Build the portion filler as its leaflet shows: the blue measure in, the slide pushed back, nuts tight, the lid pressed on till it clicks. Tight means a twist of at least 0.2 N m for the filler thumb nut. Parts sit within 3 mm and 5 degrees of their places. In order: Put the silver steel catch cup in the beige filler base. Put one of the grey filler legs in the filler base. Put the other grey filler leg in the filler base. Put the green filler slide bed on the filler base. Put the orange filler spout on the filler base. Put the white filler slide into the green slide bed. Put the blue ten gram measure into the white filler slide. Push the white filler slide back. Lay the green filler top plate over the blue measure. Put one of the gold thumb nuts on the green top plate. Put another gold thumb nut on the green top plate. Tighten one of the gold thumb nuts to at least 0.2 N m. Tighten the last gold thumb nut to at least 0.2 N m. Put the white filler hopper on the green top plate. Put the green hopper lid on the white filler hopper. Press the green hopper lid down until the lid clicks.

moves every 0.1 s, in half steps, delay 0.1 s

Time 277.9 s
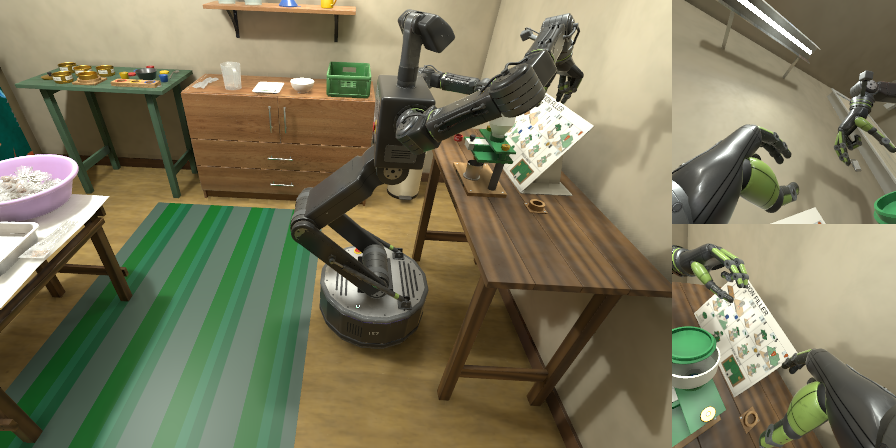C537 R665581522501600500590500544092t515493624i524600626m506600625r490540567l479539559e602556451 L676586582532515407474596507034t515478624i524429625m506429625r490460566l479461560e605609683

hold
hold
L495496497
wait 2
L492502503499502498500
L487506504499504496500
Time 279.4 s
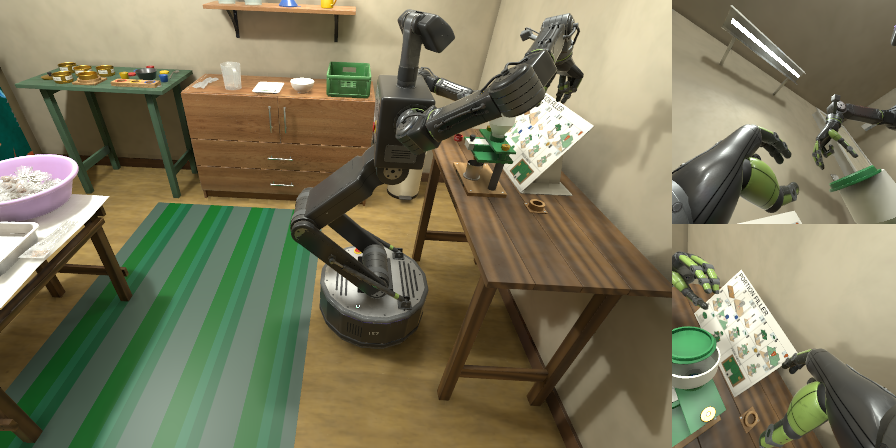C537 R665581522501600500590500544092t515493624i524600626m506600625r490540567l479539559e602556451 L662597587516504401487599502034t515478624i524429625m506429625r490460566l479461560e600612685

L461528496494518487500
L466526493494518487500
L473522488494516487500
L478516486494516489500
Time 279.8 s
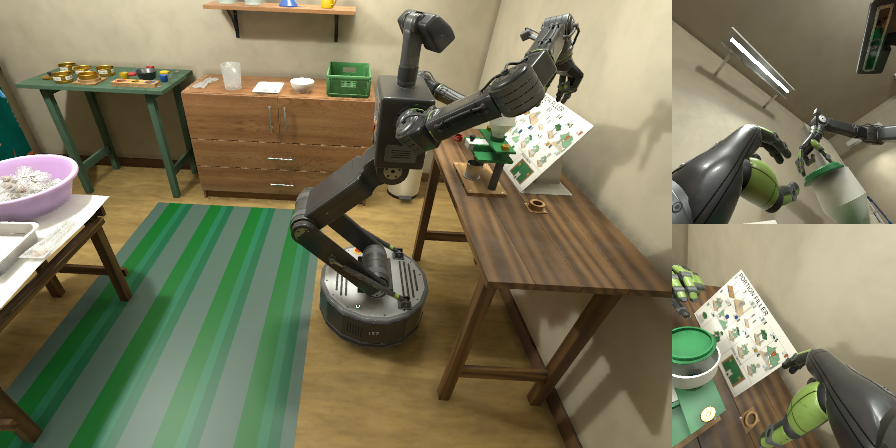C537 R665581522501600500590500544092t515493624i524600626m506600625r490540567l479539559e602556451 L653603586503497400496600497034t515478624i524429625m506429625r490460566l479461560e603615683

L486510484496512493500
L490504482496508495500
L495500485
L497500491
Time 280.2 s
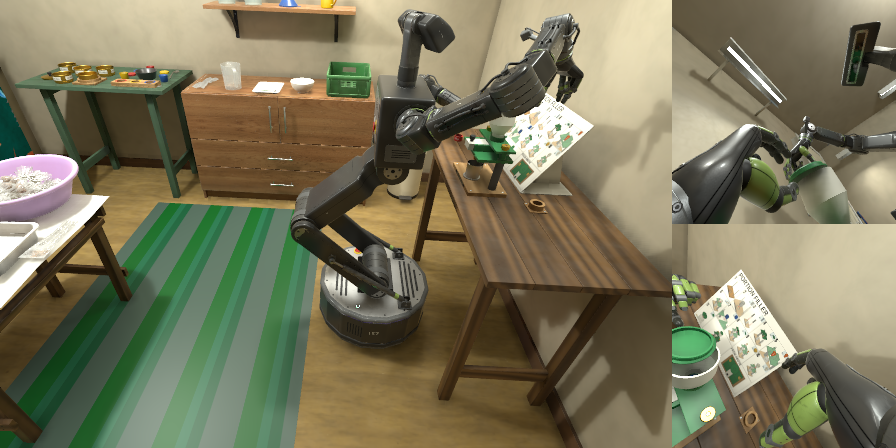C537 R665581522501600500590500544092t515493624i524600626m506600625r490540567l479539559e602556451 L650605583495494400501600494034t515478624i524429625m506429625r490460566l479461560e607618681

hold
L497498499
hold
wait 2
L497496484e513494494
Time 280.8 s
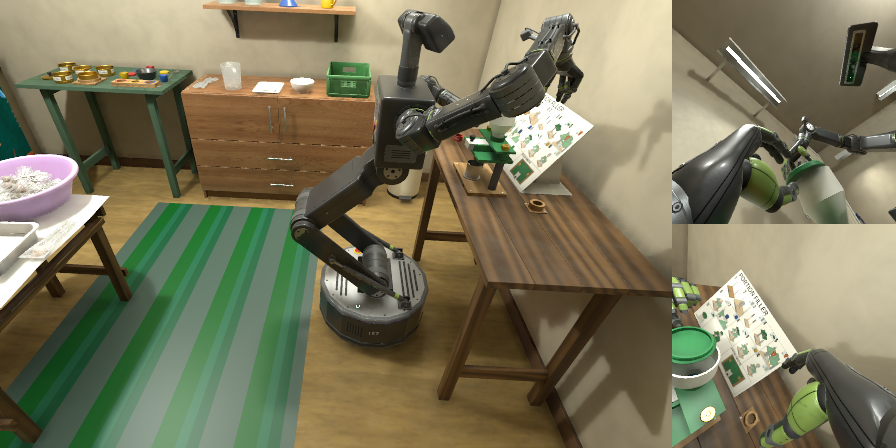C537 R665581522501600500590500544092t515493624i524600626m506600625r490540567l479539559e602556451 L650606582495494400501600494034t515478624i524429625m506429625r490460566l479461560e607618681

L497494472e518500490
L498492463e521506487
L497492461
L496492463
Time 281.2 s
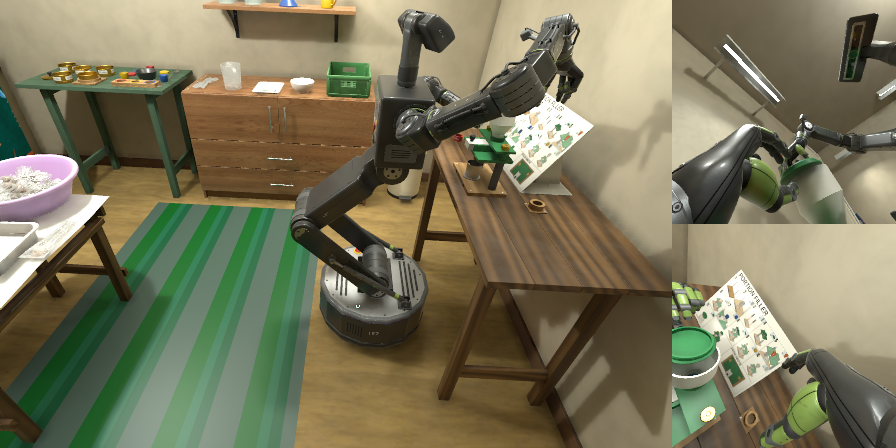C537 R665581522501600500590500544092t515493624i524600626m506600625r490540567l479539559e602556451 L650604575495494400501600494034t515478624i524429625m506429625r490460566l479461560e611618678

L496494470
L498496482
L497496492
hold
